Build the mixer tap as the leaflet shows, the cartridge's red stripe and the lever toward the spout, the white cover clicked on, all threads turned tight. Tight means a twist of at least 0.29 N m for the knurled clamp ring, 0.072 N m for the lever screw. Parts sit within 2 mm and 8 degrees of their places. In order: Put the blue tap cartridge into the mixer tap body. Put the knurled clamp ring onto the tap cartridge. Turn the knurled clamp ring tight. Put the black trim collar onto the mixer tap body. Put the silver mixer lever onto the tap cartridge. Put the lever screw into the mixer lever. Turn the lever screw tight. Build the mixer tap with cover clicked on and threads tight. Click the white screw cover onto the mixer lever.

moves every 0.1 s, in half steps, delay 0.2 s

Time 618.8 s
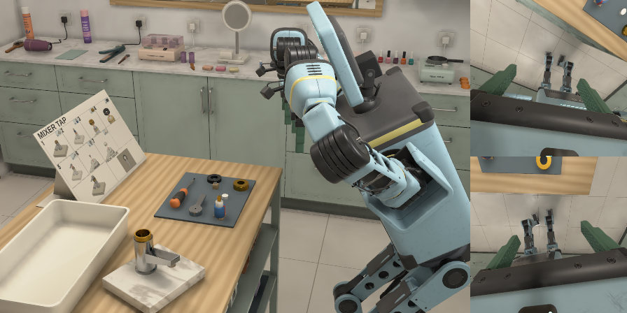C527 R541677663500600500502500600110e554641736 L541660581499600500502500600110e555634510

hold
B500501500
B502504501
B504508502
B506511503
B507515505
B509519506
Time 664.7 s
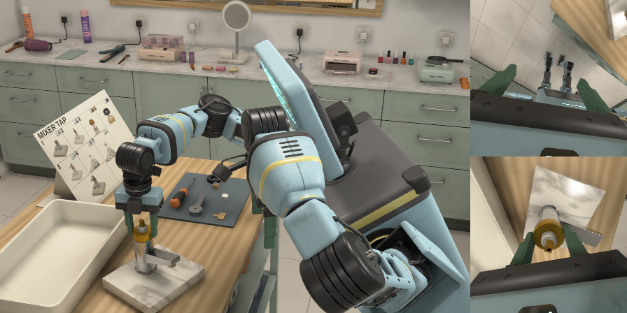C527 R441711551500600501599500483062e485654614 L514660481499600500485500599110e539635414

R500502500500484500500e502496500
R500502500500442500500
R500500500500408500500
R500500500500398500500e496514504
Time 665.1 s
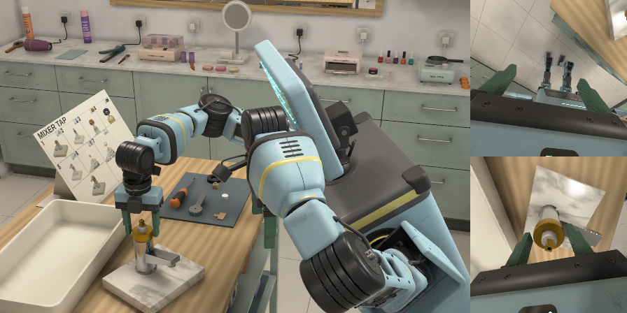C527 R441711551500600501600500493062e485654614 L514660481499600500485500599110e539635414

R500500500500396500500
R500500500500394500500e498508502
R500502500500394500500
R500500500500394500500
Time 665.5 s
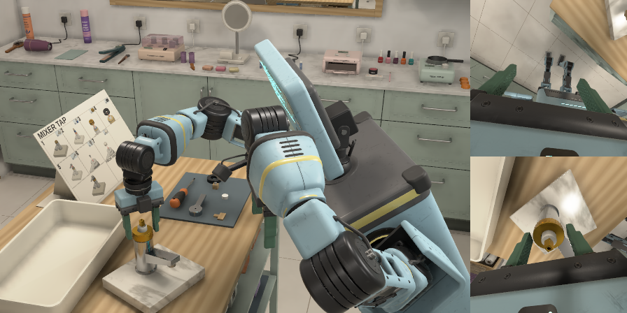C527 R441711551500600501576500565062e484657615 L514660481499600500485500599110e539635414

R500500500502394500500e498508500
R500500500502394500500
R500500500500394500500
R500500500500396498500e498512502
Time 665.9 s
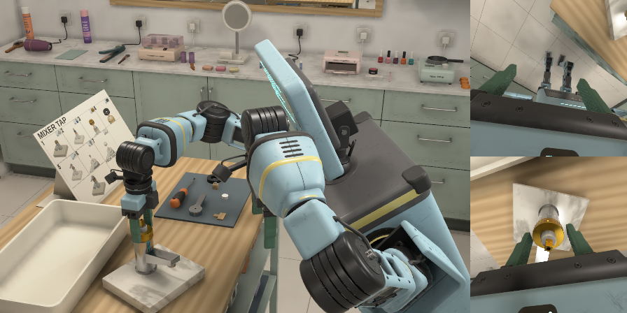C527 R441711551500600501507499600062e483659615 L514660481499600500485500599110e539635414

R500500500500396498500
R500500500500394500500e498506500
R500502500500410500500
R500500500500452500500
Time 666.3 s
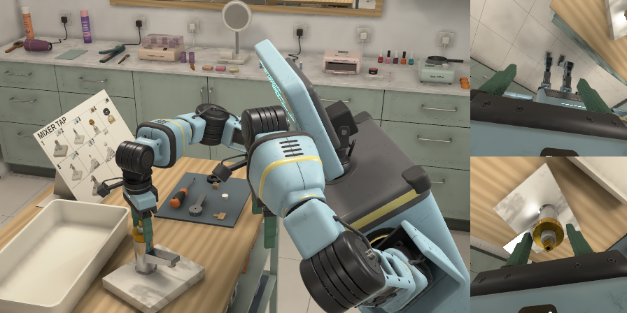C527 R441711551501600501434500575062e483662615 L514660481499600500485500599110e540635414

R500500500500486500500
hold
R500500500
hold
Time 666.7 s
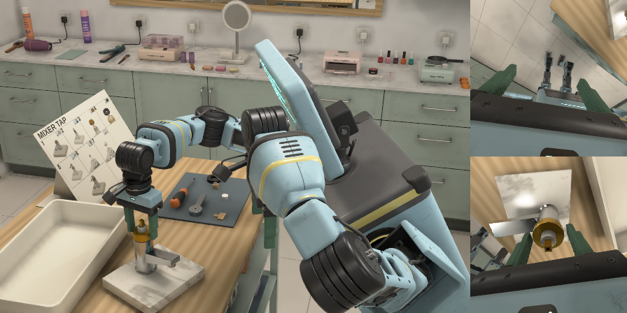C527 R441711551500600500414500551062e483663615 L514660481499600500485500599110e540635414

hold
R500502500
hold
R500502500
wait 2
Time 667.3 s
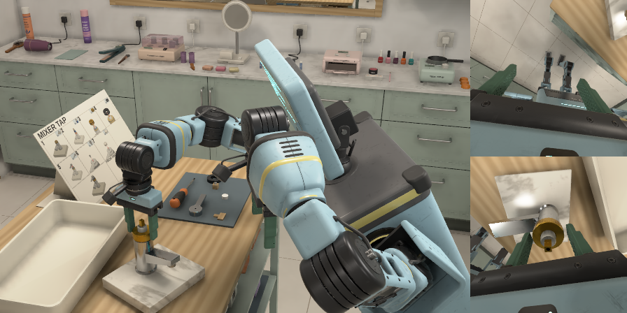C527 R441711551500600501414500551062e483663615 L514660481499600500485500599110e540635414

R500500500500500500460
R500500500500500500460
R500500500500500500460
R500500500500500500490
R500500500500502500490
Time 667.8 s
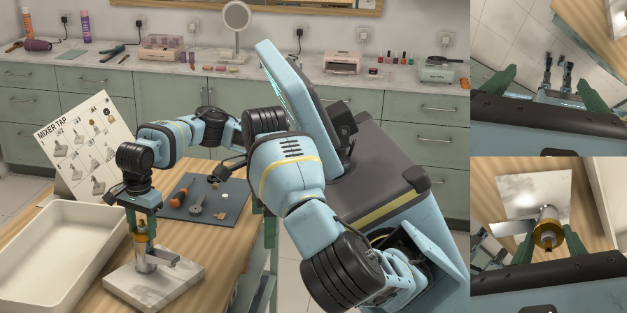C527 R441711551500600500414500551051e482663615 L514660481499600500485500599110e540635414

R500500500500530500490
R500500500500566500500e502488498
R500500500500586500500
R500500500500592500500
R500500500500592500500
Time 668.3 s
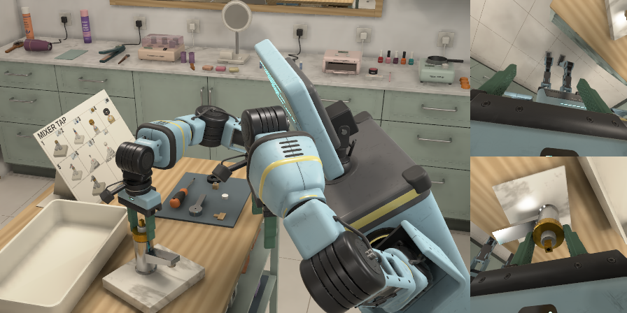C527 R441711551500600500434500576051e483661615 L514660481499600500485500599110e539635414

R500500500500590500500e502490498
R500500500500590500500
R500500500500592500500
R500500500500592500500e504488500
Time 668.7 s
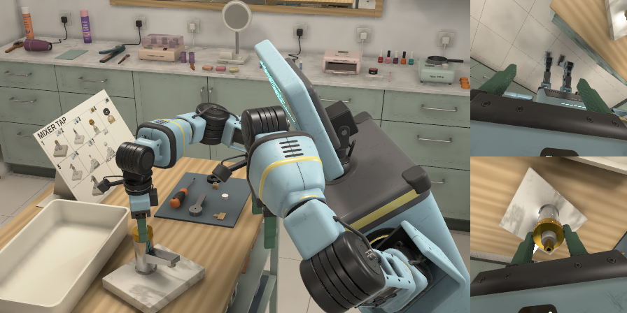C527 R441711551500600500497500600051e483660615 L514660481499600500485500599110e539635414

R500500500500590500500
R500500500500582500500
R500500500500572500500
R500500500500558500500e504490500
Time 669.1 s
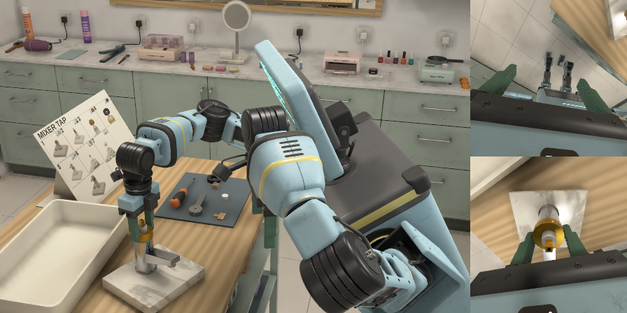C527 R441711551500600501560500580051e484658614 L514660481499600500485500599110e539635414

R500500502500546500500
R500500502500538500500
R500500500500532500500
R500500500500522500500
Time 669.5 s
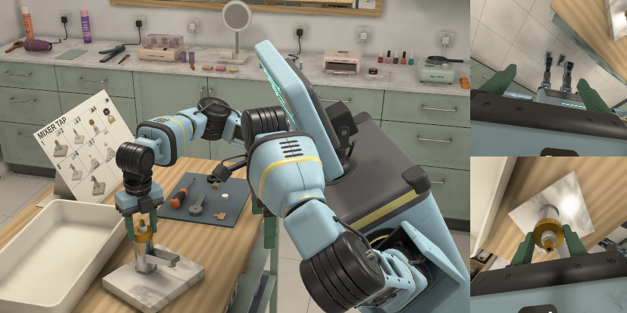C527 R441711551500600501587500550051e484657614 L514660481499600500485500599110e539635414

hold
hold
R500500502500502500515
hold
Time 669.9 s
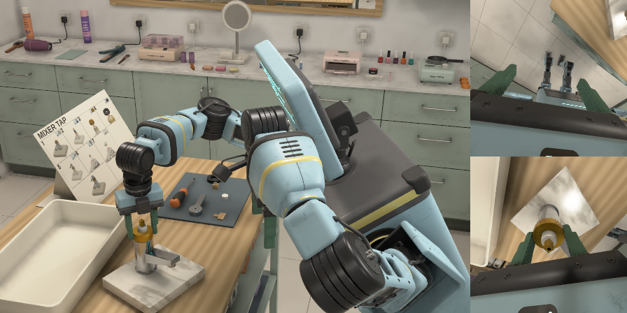C527 R441711551500600501592500539051e484656614 L514660481499600500485500599110e539635414

hold
hold
R500498498
R500486498
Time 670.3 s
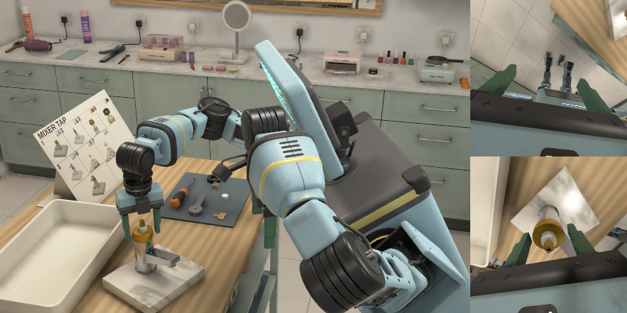C527 R441711551500600501592500539066e484656614 L514660481499600500485500599110e539635414

R500468500
R500444500
R502428502e511464491
R510438523500494500500
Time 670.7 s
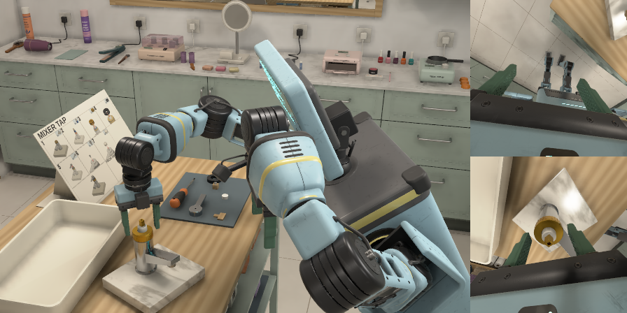C527 R441704551500600501592500538066e485654614 L514660481499600500485500599110e539635414

R516464554500486500500
R523486583500474500500
R528492599500466500500
R531496604500462500500e541510593
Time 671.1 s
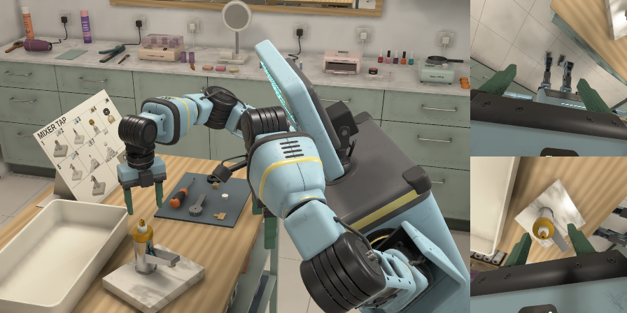C527 R444695562500600501588500548066e489650623 L514660481499600500485500599110e540635414

R531500604502460500500e545514589
R531504604502460498500e547524585
R531504606500462498500e552528582
R531506606500462500500e556528576
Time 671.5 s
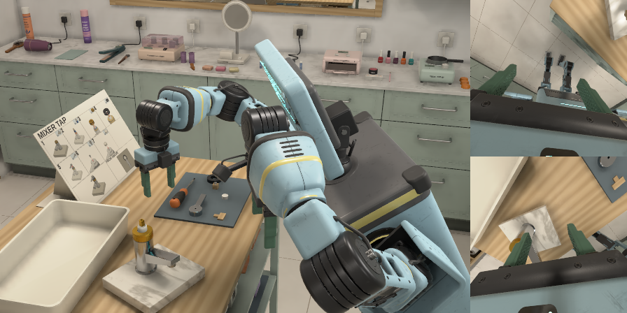C527 R451695584499600501570500572066e499654642 L514660481499600500485499599110e540635414

R531506606500462500500e559530571
R531510604502462498500e560534565
R531512604502462500500e562536559
R529514604502460500500e563538553
